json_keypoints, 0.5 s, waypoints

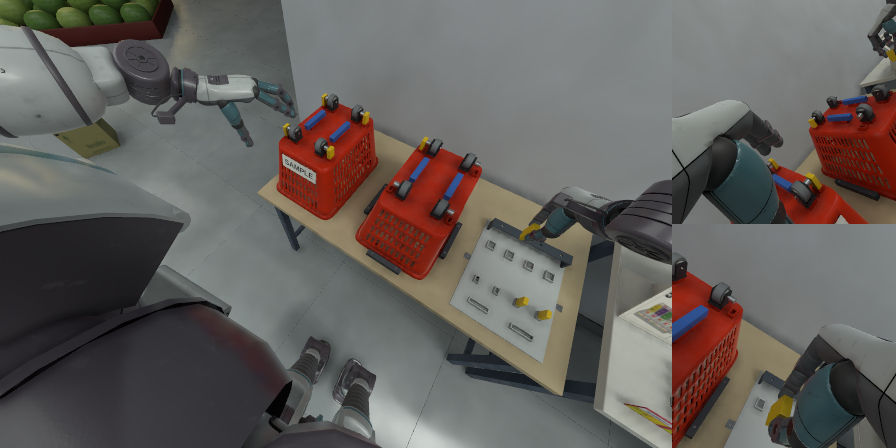R 544 -269 343, 0 2 -100, 99 -15 0, 9, tips 21 37 153, 23 78 155, 9 55 79. L 481 430 417, 31 -29 -91, -68 60 -42, 119, tips 21 14 152, 30 -130 154, 6 -130 154. Base. Camera 108 31 809, 43 23 -87, 47 -88 0
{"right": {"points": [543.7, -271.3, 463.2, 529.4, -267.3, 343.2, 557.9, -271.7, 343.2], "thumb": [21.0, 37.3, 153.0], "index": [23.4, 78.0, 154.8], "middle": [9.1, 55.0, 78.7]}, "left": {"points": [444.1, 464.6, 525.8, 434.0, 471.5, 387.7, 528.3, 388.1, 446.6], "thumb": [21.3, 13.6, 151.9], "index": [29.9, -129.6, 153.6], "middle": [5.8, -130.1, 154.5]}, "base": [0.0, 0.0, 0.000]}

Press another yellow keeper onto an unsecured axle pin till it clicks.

{"right": {"points": [562.2, -103.1, 574.3, 553.2, -100.4, 454.2, 572.9, -103.8, 454.3], "thumb": [22.5, 52.1, 149.1], "index": [25.2, 65.1, 150.8], "middle": [9.1, 55.1, 78.6]}, "left": {"points": [444.1, 464.7, 525.7, 434.0, 471.5, 387.5, 528.3, 388.1, 446.5], "middle": [5.7, -130.1, 154.5]}}
